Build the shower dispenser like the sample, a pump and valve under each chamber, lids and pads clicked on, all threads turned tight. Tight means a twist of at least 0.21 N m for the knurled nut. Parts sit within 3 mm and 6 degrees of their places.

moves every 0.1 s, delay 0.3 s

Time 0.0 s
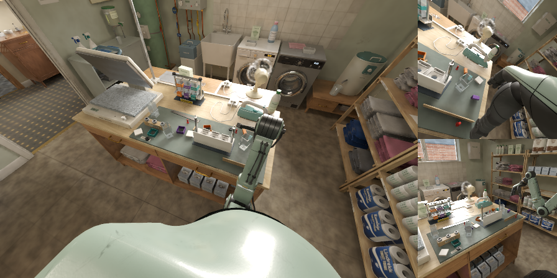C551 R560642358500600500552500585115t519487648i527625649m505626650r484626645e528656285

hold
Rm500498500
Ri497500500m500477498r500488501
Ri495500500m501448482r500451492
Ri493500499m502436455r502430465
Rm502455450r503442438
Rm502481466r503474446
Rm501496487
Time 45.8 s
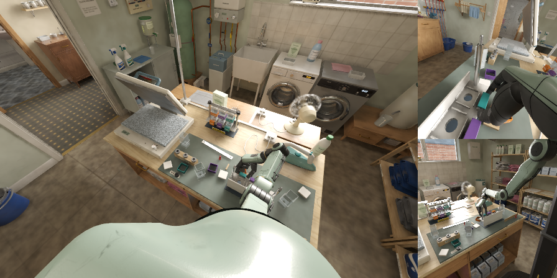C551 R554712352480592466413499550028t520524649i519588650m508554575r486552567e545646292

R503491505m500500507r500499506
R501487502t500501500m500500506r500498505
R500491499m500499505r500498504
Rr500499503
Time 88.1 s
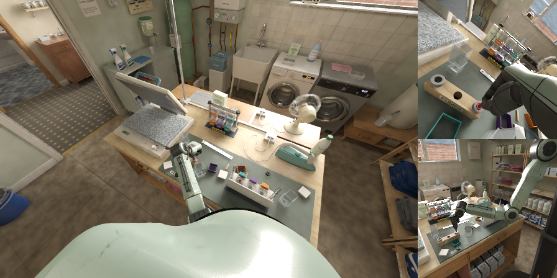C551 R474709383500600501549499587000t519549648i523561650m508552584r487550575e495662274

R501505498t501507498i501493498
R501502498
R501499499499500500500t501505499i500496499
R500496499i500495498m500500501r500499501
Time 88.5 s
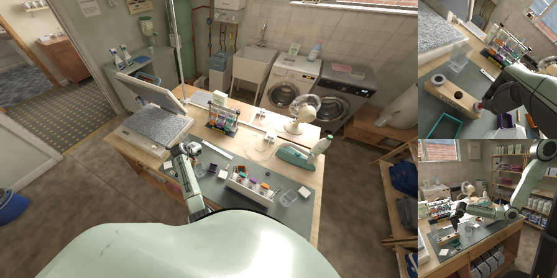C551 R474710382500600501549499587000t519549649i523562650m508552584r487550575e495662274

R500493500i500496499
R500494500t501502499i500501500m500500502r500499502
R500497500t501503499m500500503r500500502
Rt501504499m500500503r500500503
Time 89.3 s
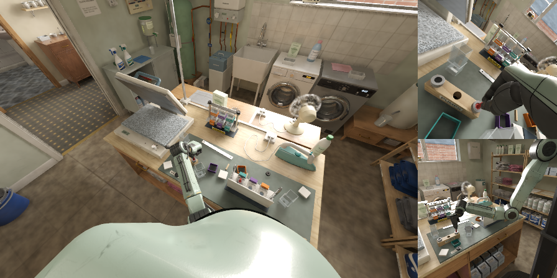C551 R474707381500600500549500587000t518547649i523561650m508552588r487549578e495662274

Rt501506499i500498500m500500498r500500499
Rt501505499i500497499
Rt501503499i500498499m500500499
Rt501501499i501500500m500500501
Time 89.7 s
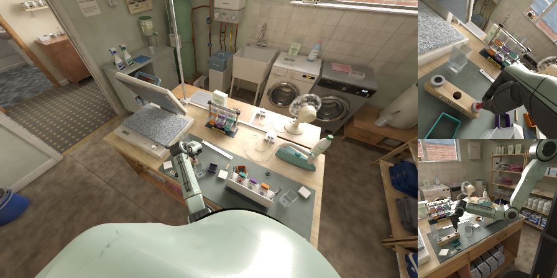C551 R474707381500600500549500587000t518548649i523563651m508553588r487548579e495662274

Ri500501500r500500501
Rm500500502
Rt501504499i500501500
hold
R500501500500501501500t501503499i500502500
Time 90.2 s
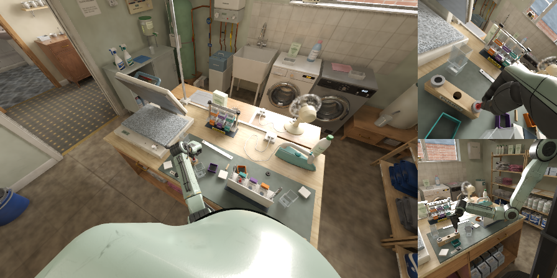C551 R474707381500600500549500587000t518546649i523561650m508552589r487548579e495662274

R501503499502504504500t501494500i498511502
R502505498505507507500t501479501i497529503r500500501
R502508497506509509500t501471500i497534501
R502508497506509509500t500476499i497531499
R501506498506507507500i499514496
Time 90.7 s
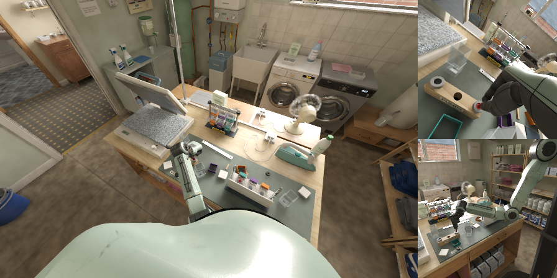C551 R474709381494600503554500584003t519539649i522569652m508552589r487548579e496663272

R501505498504505505500t500496499i500504498
R500503499502503503500i500499499
Rt501501500
hold
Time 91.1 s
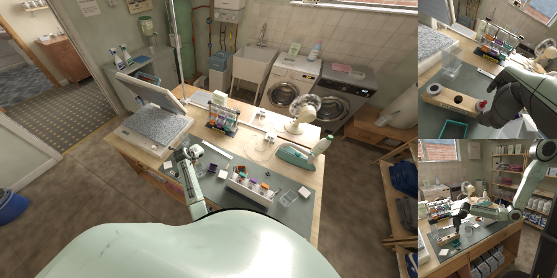C551 R474711381484598512563500578040t519516648i520597650m508552589r487549580e498664267

Ri500499500
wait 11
R501505500t500502500i500498500
R501511501t500505500i500495500
R500514501i500495500
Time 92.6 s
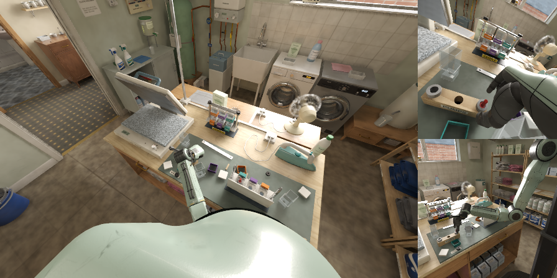C551 R474712381484598513564500577038t520517648i519596650m508552589r487549580e498664267

R500512500t500504500i500495500
R500509500t500503500i500494500
R500507500t500503500i500494500
Rt500503500i500494500
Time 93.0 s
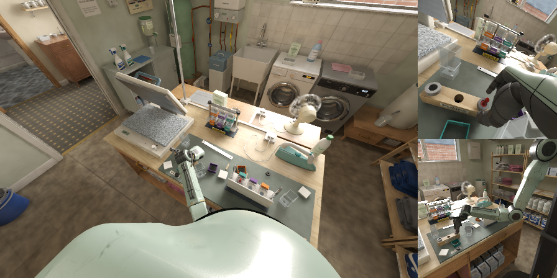C551 R475716381484598513564501577032t520521648i520591650m508552589r487549580e498665267

Rt500504500i501494500
Rt500504500i501494500
Rt500504500i501494500
Rt499504500i500494500
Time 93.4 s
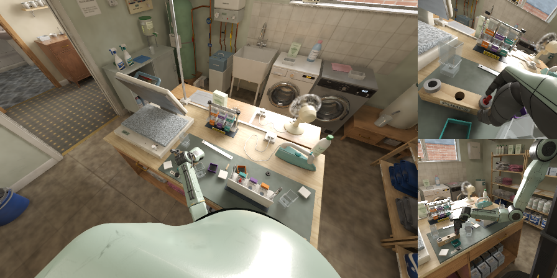C551 R475719381484598513564500577025t520525649i520584650m508552589r487549580e498664267

Rt500504500i500499500
Rt500504500
R500500499t500502500i501494499
Rt501508498i502486497m500500497r500500497
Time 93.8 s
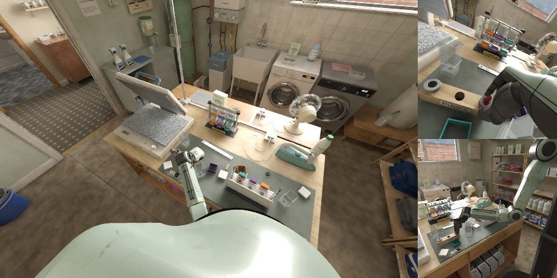C551 R475719381484598513564500577017t519529649i521579651m508552589r487549580e498664267

Rt501514496i503480494m500499496r500500496
R500497500t501517496i503480494m500500496
R500492499t501518496i502480494m500500496r500500497
R500487499t502518496m500500496r500500497
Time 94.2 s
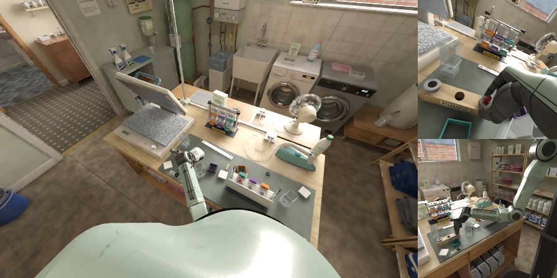C551 R475719381484598513564500577016t520531649i521578651m508552589r487549579e498665267

R500486499i503481494m500500496r500500497
R500487500m500500496r500500497
R499490500500500500500t503518495m500500496r500501497
R500494500
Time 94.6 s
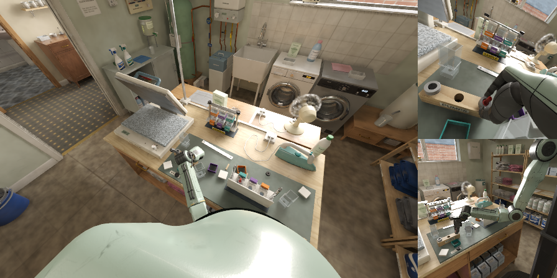C551 R475715381484598513564500577014t518531649i521576650m508552582r487549574e498665267

R500498500t504518495m500501497r500501497
hold
hold
R501490499m500501499r500502499
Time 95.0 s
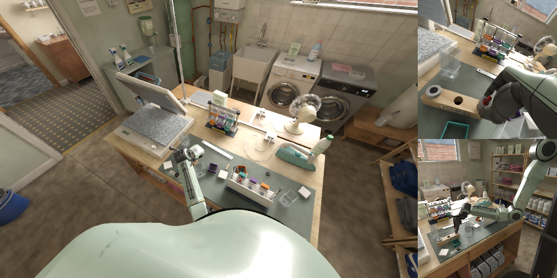C551 R475711381484598513564500577014t518531648i521576650m508552578r487550571e498664267

R504480498500502500500
R514476493500507500500
R526476488500511500500
R537476485500515500500
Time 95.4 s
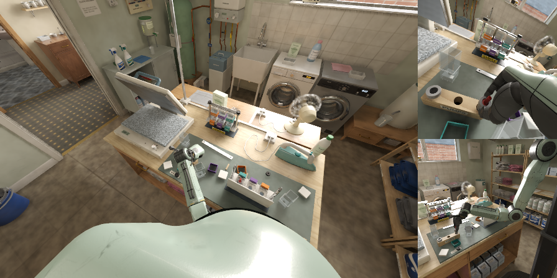C551 R475710381484598513564500577015t519531648i521576650m508554576r487550568e498664267

R546476486500518500500
R551478487499520499500
R554481488499521499500
R555482490499522499500
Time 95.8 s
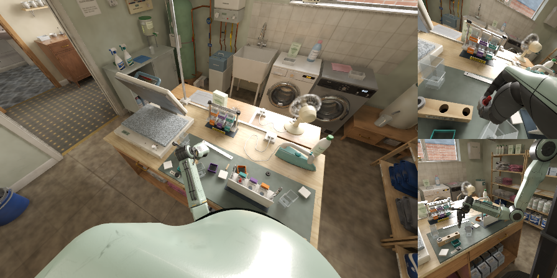C551 R488698376486598517577500563015t519531648i521576650m508554576r487552568e501665264

R556482490499522499500
R556482490500522499500
R555483488500522499500
R555483484500522499500
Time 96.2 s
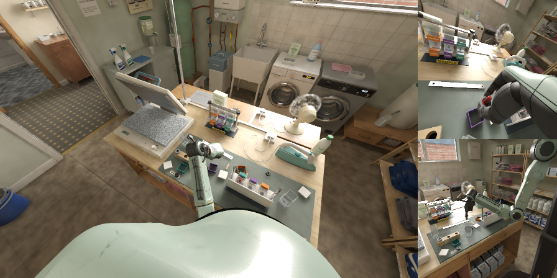C551 R511689371492598520593500536015t519531648i521576650m508554576r487552568e504665266

R553487480499522499500
R549500474499523499500
R546512468500523499500
R540519461499522499500
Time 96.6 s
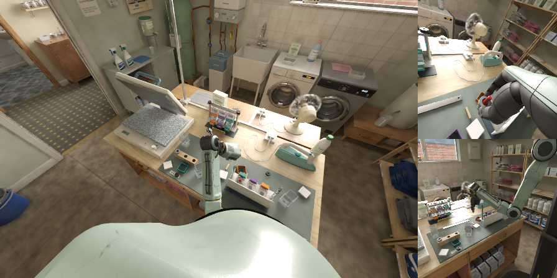C551 R536682365499598522600500504015t519531648i521576650m508554576r487552568e508664270

R533520456499520500500
R525520456500518499500
R518520459500515499500
R512520467499511499500
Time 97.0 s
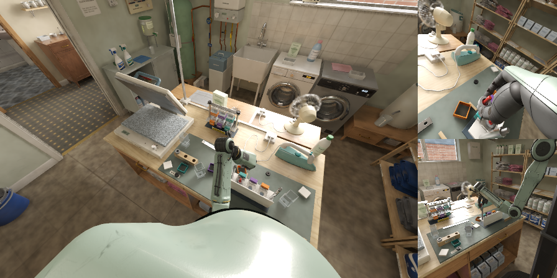C551 R554687350505598520596501472015t519531648i521576650m508554576r487552568e511666263

R507520475499508500500
R504517484499505500500
R502513491
R501507496500501499500
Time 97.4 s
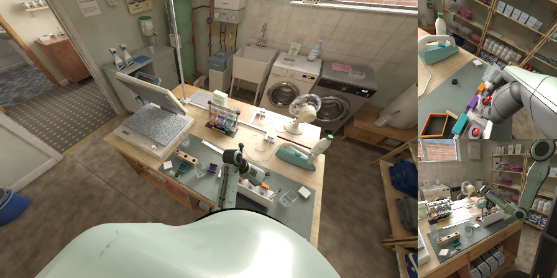C551 R562696334510598519588500453015t519531648i521576650m508554576r487552568e510668253

R500502499t504518496i502481494r499500499
hold
hold
hold
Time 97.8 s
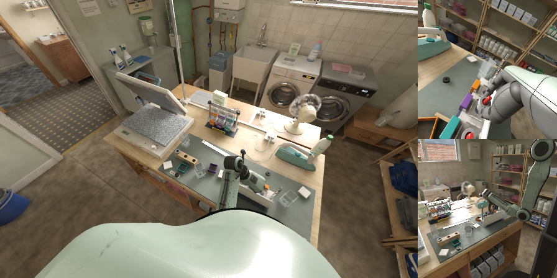C551 R563700330510598518587500450015t519531648i521576650m508554576r487552568e510668250

R500502502496500502500
R500505503493500504500
R500507503
R500509501
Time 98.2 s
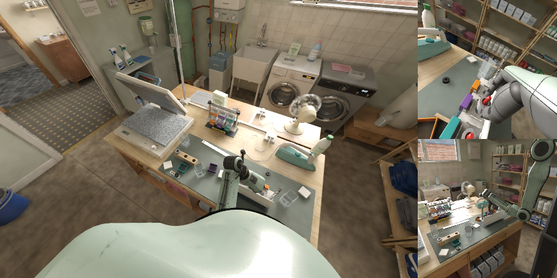C551 R563701330510598518587500450015t521531649i521576650m508554576r486552567e510668252

R500508500500500500500
R500507499
R500510499
R500513500
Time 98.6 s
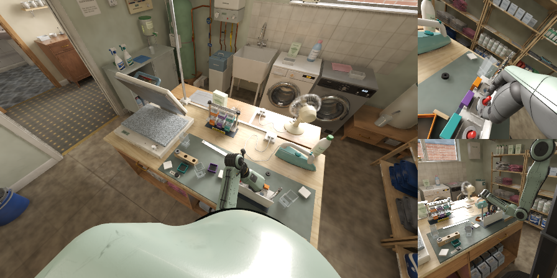C551 R562704330507599512587500450015t521531649i521576650m508554576r486552567e511668253

R500512501
R500508500t501518495
R500504500
R499502500
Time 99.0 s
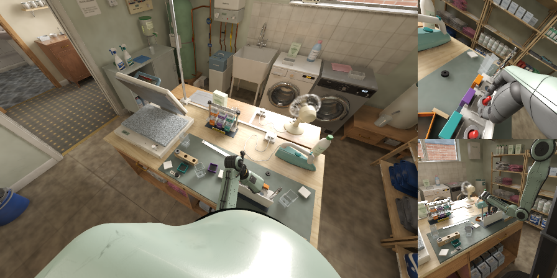C551 R563709331507599512587500450015t521531649i521576650m508554576r486552567e510668253

hold
hold
hold
R500501500t501509498i502490497
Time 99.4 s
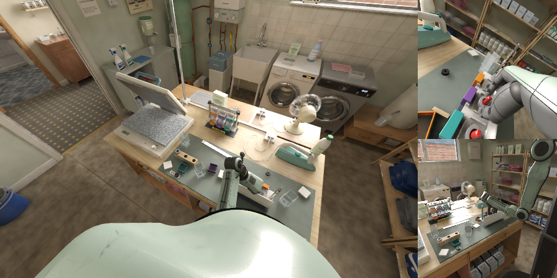C551 R563710331507599512587500450015t520531648i521576650m508554576r486552567e510668253

R501500500t501500500i500499500
Rt500499500i500501500
hold
Rt500499500i500500499
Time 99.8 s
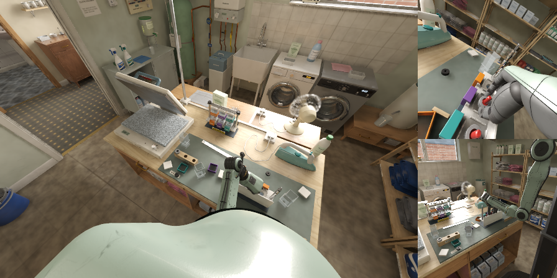C551 R563710331507599512587500450016t520531648i521577651m508554576r486552567e511668253

Ri500501500
Rt500495500i499504500m500500501r500500501
R500499500t500491500i499510499m500499506r500498505
R500494500i499511499m500499507r500499506
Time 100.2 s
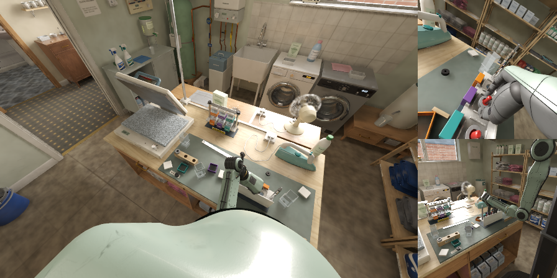C551 R563710331507599512587500450018t520530648i520579650m508554576r486552567e510668253

R500488500t499498500i499506499m500500507r501499506
R500490500t499502500i500499500m500500507r501499506
R500497500t499504500m499499506r500499505
Rt500503500m499500503r500499504
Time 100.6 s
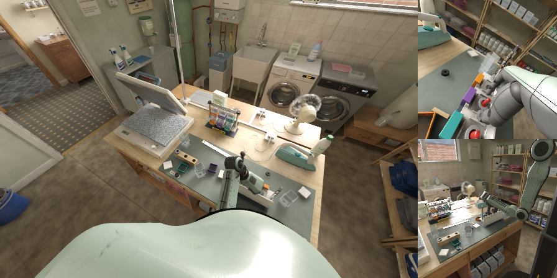C551 R563708331507599512587500450031t520522648i519589649m508553583r486550573e511668253

Rm500500502r500499503
R500498500
R500490500t500499500
R501481499t500504500i500496500r500500499
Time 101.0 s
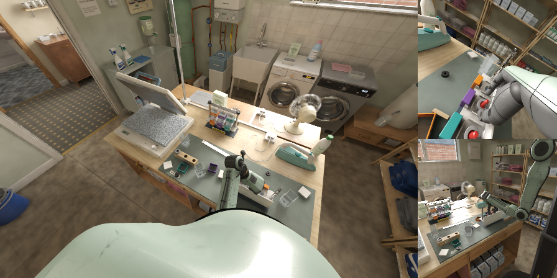C551 R563707331507599512587500450026t519526648i520587650m508553588r487549579e511668253

R504473494501500498500t500501500i500500501r500501500
R508468488502501497500t500502500i500498500r500500501
R512464482503502495500t500506499i500494499m500500499r500500499
R515462476504502493500t500500501i500498500m500500501r500499500
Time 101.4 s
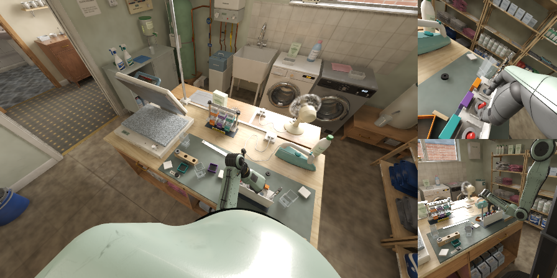C551 R564699329509599513587499450023t520527648i520586650m508552589r487549579e511668253

R519465470505502493500t500503500i500496500m499500500r500500499
R522473467505503493500t500498500i500502500m500500501r500500501
R525497464502504496500t500499500i500501500
R527520463499504499500
